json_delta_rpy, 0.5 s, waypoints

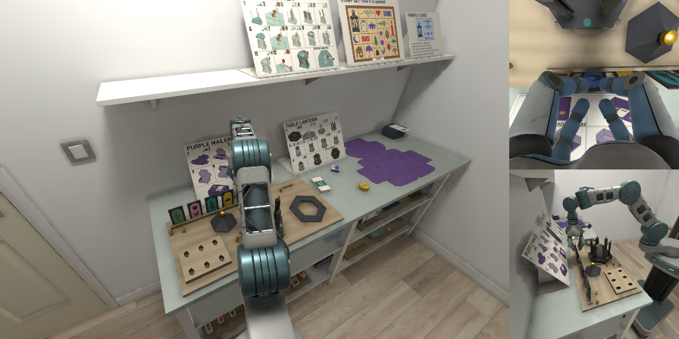R 613 -318 149, -1 1 -100, 85 52 -1, 28, tips 0 -23 157, 24 0 158, 0 24 157, -23 0 158. Base. Camera 8 107 752, 63 -52 -58, -64 -77 0

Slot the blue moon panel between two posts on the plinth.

{"arm": {"position": {"x": 1.4, "y": -1.3, "z": -22.9}, "rotation": {"roll": -0.3, "pitch": -0.5, "yaw": 1.3}, "thumb": {"thumb_x": 0.0, "thumb_y": -0.3, "thumb_z": 0.0}, "index": {"index_x": -0.1, "index_y": 0.0, "index_z": 0.0}, "middle": {"middle_x": 0.0, "middle_y": 0.5, "middle_z": 0.0}, "ring": {"ring_x": 0.1, "ring_y": 0.0, "ring_z": 0.0}}, "base": {"forward": 0.1, "left": 0.0, "turn_left": 0.0}}
